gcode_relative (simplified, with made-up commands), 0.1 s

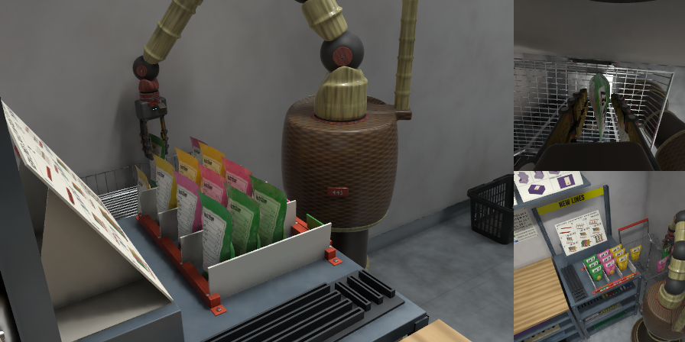R 47 -608 19, 0 1 -100, -74 67 0, 46. Base. Camera 1493 -22 600, -90 -15 -40, -15 99 -3

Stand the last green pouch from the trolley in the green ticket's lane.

G91 G1 X0.1 Y0.0 Z-8.1
